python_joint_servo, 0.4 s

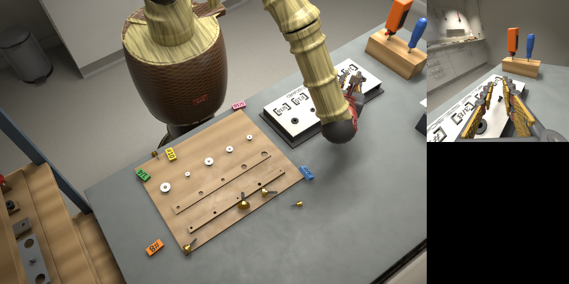R joints -17 51 20 75 61 88 32, 494 401 102, -63 72 -29, 76 65 -4, 23. Torso joints 256. Base. Camera 1026 -256 891, -55 19 -81, 45 89 -9
arm.servo_j([-0.304, 0.891, 0.354, 1.312, 1.070, 1.535, 0.562])
arm.gripper.move(0.023)
torso.move(0.256)
base.move(0.000, 0.000, 0.000)

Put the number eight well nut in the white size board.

arm.servo_j([-0.364, 0.734, 0.343, 1.417, 0.943, 1.294, 0.786])
